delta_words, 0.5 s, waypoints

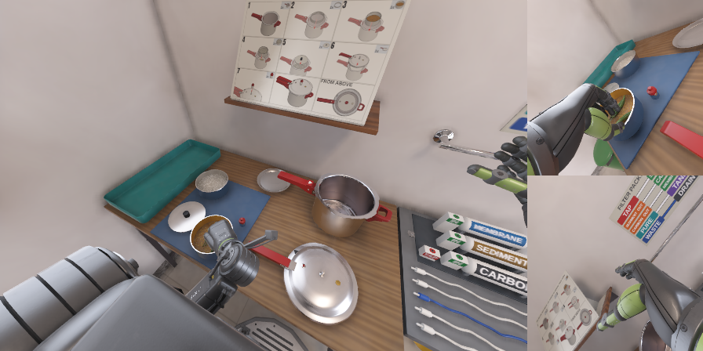R 374 171 221, -46 -16 88, 89 -10 45, 96, tips 15 -12 123, 21 106 124, 4 106 125, -13 107 122, -28 104 102. L -123 546 272, -15 96 22, 53 27 -80, 21, tips 15 -29 125, 21 -65 125, 4 -64 125, -13 -65 122, -27 -67 110. Base. Head 26 44. Camera 645, 0 69 72, 100 0 0

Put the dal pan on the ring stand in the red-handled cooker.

R right 0 tipaway 0 L right 6 down 43t500500500m500500500r500500500l500500500 B500500500
